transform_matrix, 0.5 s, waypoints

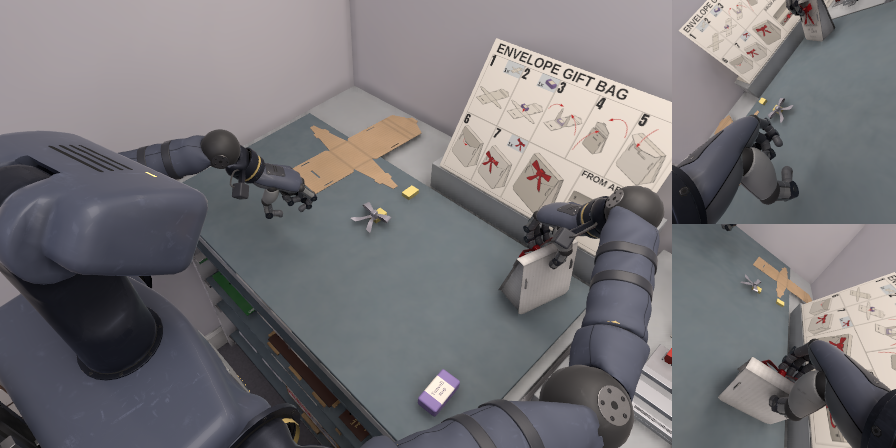R 692 -180 928, 0 1 -100, 39 92 1, 37, tips 15 19 124, 21 73 125, 4 70 125, -13 70 122, -28 69 109. L 478 283 901, 0 -1 -100, -85 53 0, 20, tips 17 -23 106, 17 -71 108, 7 -44 74, -10 -40 66, -21 -39 59. Base. Camera 32 -340 1652, 47 51 -72, 68 -73 -7
right matrix: -0.920 0.391 0.003 0.692 0.391 0.920 0.008 -0.180 0.001 0.009 -1.000 0.928; gripper: 0.037; thumb: 0.015 0.019 0.124; index: 0.021 0.073 0.125; middle: 0.004 0.070 0.125; ring: -0.013 0.070 0.122; little: -0.028 0.069 0.109
left matrix: -0.527 -0.850 0.001 0.478 -0.850 0.527 -0.005 0.283 0.004 -0.004 -1.000 0.901; gripper: 0.020; thumb: 0.017 -0.023 0.106; index: 0.017 -0.071 0.108; middle: 0.007 -0.044 0.074; ring: -0.010 -0.040 0.066; little: -0.021 -0.039 0.059
base: 0.000 0.000 0.000

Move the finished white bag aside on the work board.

right matrix: -0.924 0.382 0.003 0.692 0.382 0.924 0.006 -0.180 -0.001 0.007 -1.000 0.926; gripper: 0.053; thumb: 0.015 0.010 0.125; index: 0.021 0.083 0.125; middle: 0.004 0.081 0.125; ring: -0.013 0.081 0.122; little: -0.028 0.082 0.109
left matrix: -0.526 -0.851 0.004 0.478 -0.851 0.526 -0.004 0.283 0.002 -0.006 -1.000 0.901; ring: -0.010 -0.041 0.065; little: -0.021 -0.040 0.059
